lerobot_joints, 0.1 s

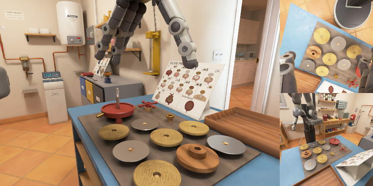R joints 98 17 47 111 -33 69 -153, 317 -395 315, 0 0 -100, 0 100 0, 152, tips 0 -93 176, 30 114 165, 0 90 178, -30 114 165. Torso joints 874. Base. Camera 21 -589 324, 79 57 -24, 58 -81 -1
{"j1.pos": 98.1, "j2.pos": 16.6, "j3.pos": 47.4, "j4.pos": 110.6, "j5.pos": -33.3, "j6.pos": 69.0, "j7.pos": -153.3, "grip.pos": 100, "thumb_x.pos": 0.0, "thumb_y.pos": -92.6, "thumb_z.pos": 175.9, "index_x.pos": 30.3, "index_y.pos": 114.3, "index_z.pos": 165.4, "middle_x.pos": 0.0, "middle_y.pos": 90.1, "middle_z.pos": 178.2, "ring_x.pos": -30.3, "ring_y.pos": 114.3, "ring_z.pos": 165.4, "t1.pos": 874.1, "forward.pos": 0.0, "left.pos": 0.0, "turn_left.pos": 0.0}

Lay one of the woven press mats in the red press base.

{"j1.pos": 98.1, "j2.pos": 16.7, "j3.pos": 47.4, "j4.pos": 110.6, "j5.pos": -33.3, "j6.pos": 69.0, "j7.pos": -153.3, "grip.pos": 100, "thumb_x.pos": 0.0, "thumb_y.pos": -92.3, "thumb_z.pos": 176.1, "index_x.pos": 30.3, "index_y.pos": 125.1, "index_z.pos": 156.5, "middle_x.pos": 0.0, "middle_y.pos": 90.1, "middle_z.pos": 178.2, "ring_x.pos": -30.3, "ring_y.pos": 125.1, "ring_z.pos": 156.5, "t1.pos": 874.1, "forward.pos": 0.1, "left.pos": 0.0, "turn_left.pos": 0.0}
